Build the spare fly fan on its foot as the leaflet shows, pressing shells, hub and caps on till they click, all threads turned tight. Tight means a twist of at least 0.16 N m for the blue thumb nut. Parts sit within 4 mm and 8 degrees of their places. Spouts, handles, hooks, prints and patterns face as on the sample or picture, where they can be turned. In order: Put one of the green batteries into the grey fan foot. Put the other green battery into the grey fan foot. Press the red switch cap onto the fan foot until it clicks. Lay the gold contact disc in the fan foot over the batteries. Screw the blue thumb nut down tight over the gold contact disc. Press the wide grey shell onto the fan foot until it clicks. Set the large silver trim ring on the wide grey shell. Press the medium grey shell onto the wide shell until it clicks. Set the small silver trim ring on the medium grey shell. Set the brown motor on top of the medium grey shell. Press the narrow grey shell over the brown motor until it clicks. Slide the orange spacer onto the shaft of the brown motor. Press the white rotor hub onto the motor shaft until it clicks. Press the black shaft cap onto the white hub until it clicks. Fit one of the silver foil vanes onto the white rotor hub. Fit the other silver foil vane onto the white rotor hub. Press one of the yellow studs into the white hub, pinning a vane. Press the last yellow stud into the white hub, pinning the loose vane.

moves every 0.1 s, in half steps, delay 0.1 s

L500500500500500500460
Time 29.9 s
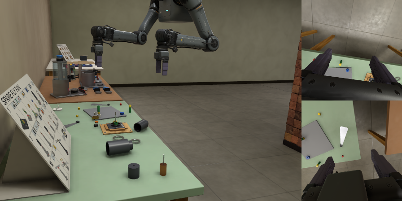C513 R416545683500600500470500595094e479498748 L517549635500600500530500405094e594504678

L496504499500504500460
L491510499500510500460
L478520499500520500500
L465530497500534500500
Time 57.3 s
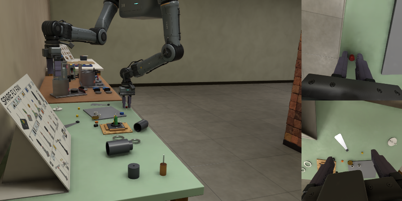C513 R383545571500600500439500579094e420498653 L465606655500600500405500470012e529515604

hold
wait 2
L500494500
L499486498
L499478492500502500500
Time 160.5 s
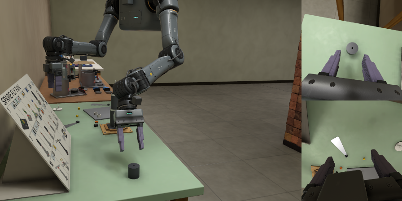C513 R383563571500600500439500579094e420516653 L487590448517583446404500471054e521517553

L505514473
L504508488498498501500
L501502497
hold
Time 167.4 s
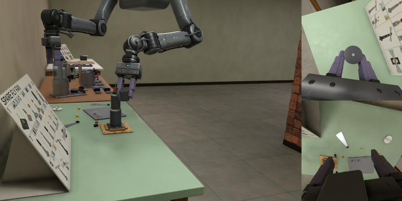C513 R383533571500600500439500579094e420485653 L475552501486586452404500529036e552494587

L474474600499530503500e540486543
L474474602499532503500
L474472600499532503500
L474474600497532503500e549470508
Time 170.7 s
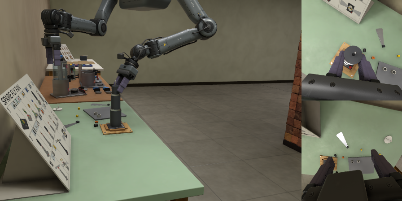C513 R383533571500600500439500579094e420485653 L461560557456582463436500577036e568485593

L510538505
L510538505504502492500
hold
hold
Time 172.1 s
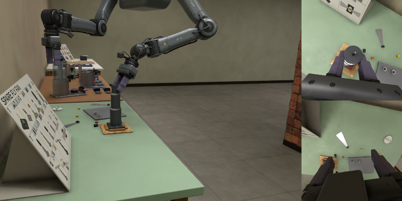C513 R383533571500600500439500579094e420485653 L461559557456582463436500577036e568485593

L503506501
L501506502
hold
hold
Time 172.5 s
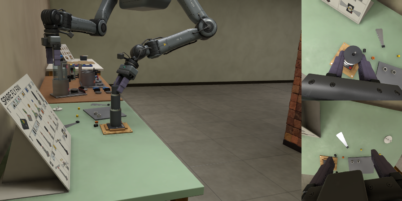C513 R383533571500600500439500579094e420485653 L461560557456582463436500577036e568485593

hold
hold
L503504501
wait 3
L502504499501500497510
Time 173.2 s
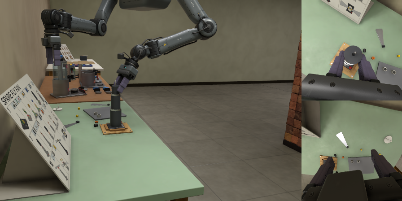C513 R383533571500600500439500579094e420485653 L461560557455581463436500577036e568485593

hold
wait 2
L500502500
hold
L498496501
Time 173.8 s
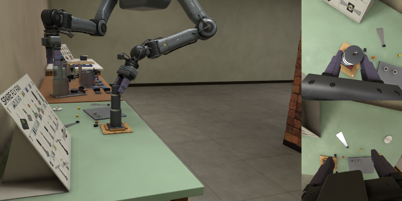C513 R383533571500600500439500579094e420485653 L461561557456582463436500577046e568485593

L500490500
L500480500
L502468499
L500456500
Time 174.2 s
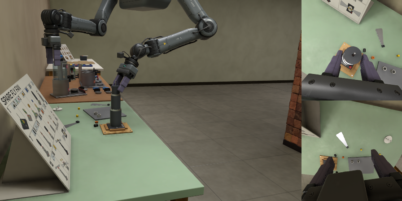C513 R383533571500600500439500579094e420485653 L461557557456582463436500577046e569484592

L500448500
L498444501501500502500e515488501
L496446501500498506500
L489456506501494516500
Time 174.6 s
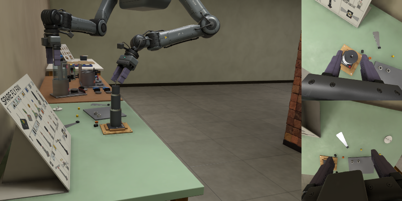C513 R383533571500600500439500579094e420485653 L461546557455582463436499577046e572481592

L477466508504490528500
L469476513508486540500
L460484518511482549500
L457490521517478549500
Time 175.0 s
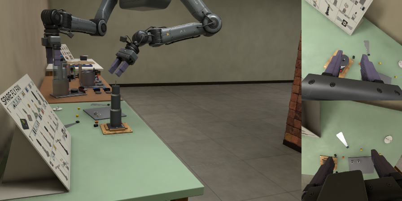C513 R383533571500600500439500579094e420485653 L455539559440570462432480570046e574480598

L454490525526476544500
L452494525535474534500
L454500527541472522500
L459512527544470506500
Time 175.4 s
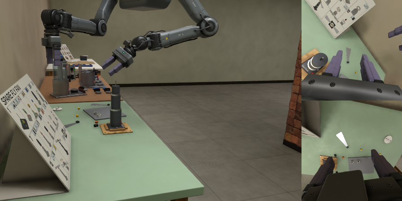C513 R383533571500600500439500579094e420485653 L445537564429559463431446548046e569485606

L464524525547470490500
L470542523546472480500e423544535
L478562521543474470500
L484578520538476463500
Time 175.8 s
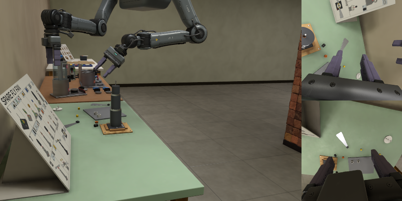C513 R383533571500600500439500579094e420485653 L438545570442576471419443511046e552494613

L486590520536478462500
L488600519531480462500
L491606518525482464500e406524492
L494606513522484467500
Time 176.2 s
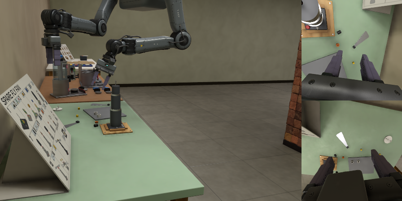C513 R383533571500600500439500579094e420486653 L434566574471595486406469484046e532501613

L494606513519486468500
L495600510514490472500
L496588508512492479500
L500570506509494484500
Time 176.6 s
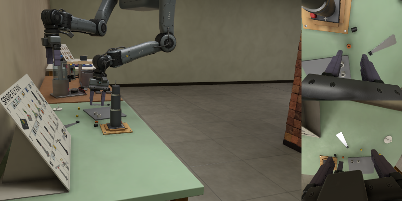C513 R383533571500600500439500579094e420486653 L433588577493600497404493473046e514503609

L501546504505496490500
L501524502
hold
L500502500500500500500
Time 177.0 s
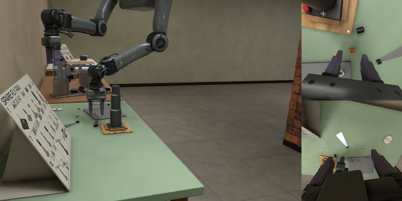C513 R383533571500600500439500579094e420486653 L433597577500600500405500470046e508503608

hold
hold
hold
hold
L500498500
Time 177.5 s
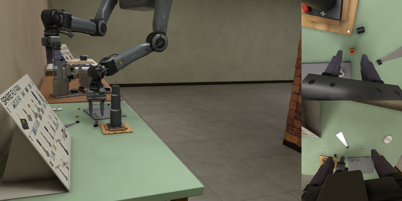C513 R383533571500600500439500579094e420486653 L433597577500600500405500470046e508502608

hold
hold
hold
L500506500500500500487
L500514500
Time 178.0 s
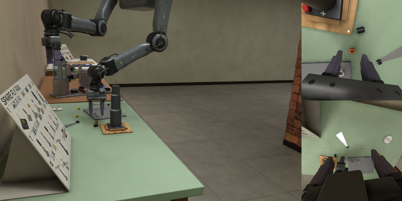C513 R383533571500600500439500579094e420486653 L433597577500600500405500470046e508502608

L498526501
L497534499
L499534498
L500528500
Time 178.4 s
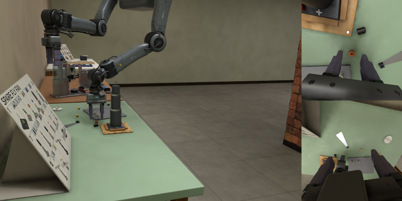C513 R383533571500600500439500579094e420486653 L433603577500600500405500470033e504502606

L501518502
L500510500
hold
hold
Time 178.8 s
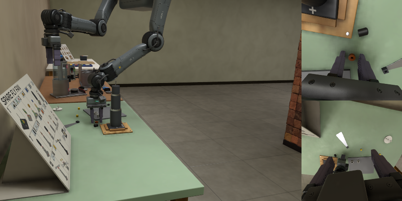C513 R383533571500600500439500579094e420486653 L433607577500600500405500470033e502502606

hold
hold
L502500499500500500467
hold
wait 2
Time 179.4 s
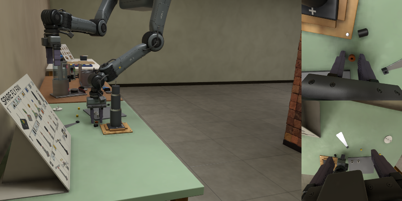C513 R383533571500600500439500579094e420486653 L433607577500600500405500470022e503502606

hold
hold
L500498500e496498506
L500492500
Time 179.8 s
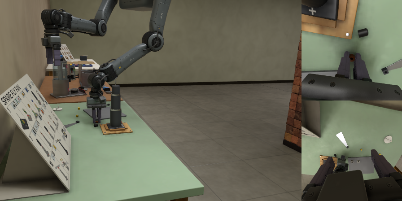C513 R383533571500600500439500579094e420485653 L433607577500600500405500470015e502502606

L499480503
L502464499500502500500
L506444498499504498500
L505426496499508498500
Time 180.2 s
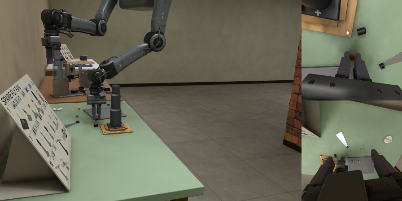C513 R383533571500600500439500579094e420485653 L433600577500600500404500471015e505502607

L507412495500512500500
L510404492500514500500
L514400491502514499500
L515398488502514499500
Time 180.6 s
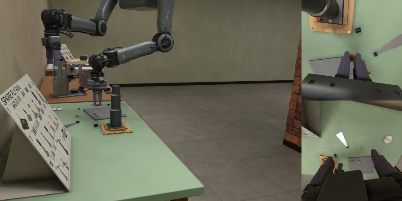C513 R383533571500600500439500579094e420485653 L435578575500600500402500481015e518503606

L518400485500516500500
L523402481499516498500
L528406477501516497500e523498488
L534412471502514499500e523498492
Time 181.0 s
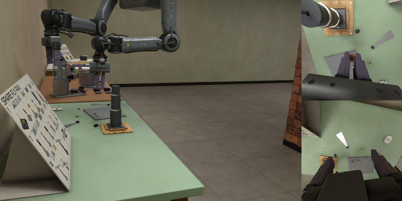C513 R383533571500600500439500579094e420485653 L440556572500600500400500493015e525502604

L544428463500514500500e523498500
L558450454499516498500
L563470450499514498500
L562486453500512500500
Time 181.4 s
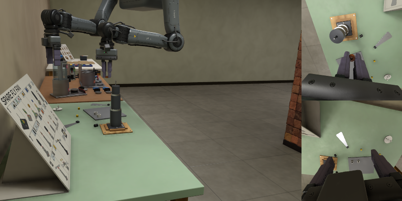C513 R383533571500600500439500579094e420485653 L452544562500600500400500503015e530502606

L550496461500510500500
L533502474
L518502485499502498500
hold
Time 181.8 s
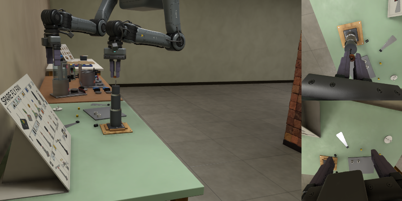C513 R383533571500600500439500579094e420485653 L460544556500600500400500508015e531501610

hold
hold
L500502500
L500506500
L500510500
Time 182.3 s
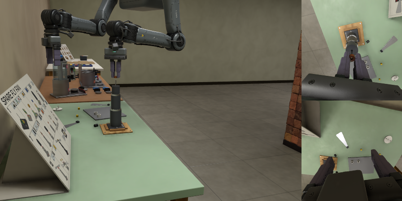C513 R383533571500600500439500579094e420485653 L460544556501600500400500508015e532501610

L500512500
L500516500
L500518500
L498518501
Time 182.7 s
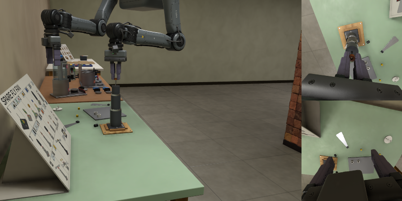C513 R383533571500600500439500579094e420485653 L460547556501600500400501508015e532501611

L498520501
L500522500
L500520500
L500516500
